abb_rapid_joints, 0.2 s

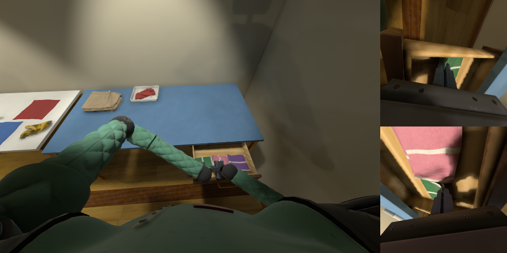R joints -13 42 -37 117 15 -49 -45, 456 -191 751, 44 30 -85, -89 0 -46, 3. L joints 60 10 -127 106 20 -79 35, 456 -101 751, 47 0 -88, 88 0 47, 4. Torso joints 916. Base. Camera 135 -9 1668, 61 -4 -79, -6 -100 0
T_ROB_R: MoveAbsJ [-12.7,41.7,-36.9,117.0,14.6,-48.5,-45.3], vmax, fine, tool0;
T_ROB_R: g_MoveTo 3.4;
T_ROB_L: MoveAbsJ [60.0,9.9,-126.8,105.6,19.7,-78.9,35.1], vmax, fine, tool0;
T_ROB_L: g_MoveTo 3.7;
Set_torso [915.5];
Set_base [0.0,0.0,0.0];

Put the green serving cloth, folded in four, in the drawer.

T_ROB_R: MoveAbsJ [-13.0,41.8,-36.7,117.1,14.2,-48.2,-45.2], vmax, fine, tool0;
T_ROB_R: g_MoveTo 18.1;
T_ROB_L: MoveAbsJ [60.0,9.8,-126.8,105.7,20.0,-79.4,34.9], vmax, fine, tool0;
T_ROB_L: g_MoveTo 21.6;
Set_base [0.0,-0.1,0.0];
